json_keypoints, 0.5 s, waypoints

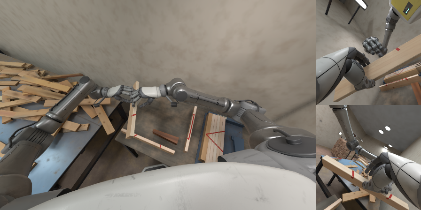R 475 35 335, 1 61 -79, 9 79 61, 27, tips 15 29 134, 25 72 136, 6 73 136, -11 73 131. L 551 67 296, -21 -77 -60, 10 60 -80, 49, tips 13 -18 134, 24 -83 135, 6 -83 135, -11 -84 131. Base. Head -10 54. Camera 128 -12 804, 57 -10 -82, -18 -98 0
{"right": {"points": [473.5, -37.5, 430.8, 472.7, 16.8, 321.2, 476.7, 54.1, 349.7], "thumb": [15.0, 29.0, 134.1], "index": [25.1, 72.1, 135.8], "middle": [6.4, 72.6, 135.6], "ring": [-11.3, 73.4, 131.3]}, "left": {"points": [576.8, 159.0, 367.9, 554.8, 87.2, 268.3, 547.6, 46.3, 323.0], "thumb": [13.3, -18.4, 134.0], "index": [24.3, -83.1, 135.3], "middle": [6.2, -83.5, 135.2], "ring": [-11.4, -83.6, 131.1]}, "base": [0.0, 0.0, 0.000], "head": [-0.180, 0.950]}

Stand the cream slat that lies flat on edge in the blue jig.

{"right": {"points": [473.1, -38.3, 430.9, 472.4, 16.1, 321.4, 476.4, 53.2, 349.8], "thumb": [15.3, 28.9, 134.1]}, "left": {"points": [576.9, 157.3, 367.9, 553.9, 81.1, 274.2, 548.4, 49.1, 317.0], "thumb": [15.3, -61.4, 120.0], "index": [22.7, -58.4, 129.4], "middle": [6.3, -69.5, 132.2], "ring": [-11.3, -77.7, 130.3]}, "base": [0.0, 0.0, -0.001]}
